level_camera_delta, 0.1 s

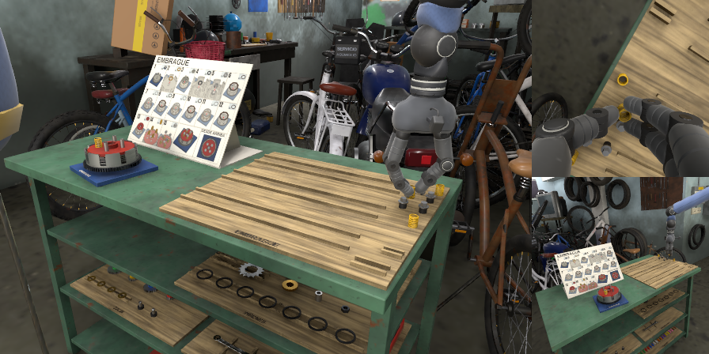R 293 318 760, 0 100 1, -99 0 12, 5, tips 0 -13 176, 15 13 178, -15 15 178. Base. Camera 403, 0 37 93, 100 0 0

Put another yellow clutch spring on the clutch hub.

R468481514499501500495t500505498i500495498m500496498 B500500500
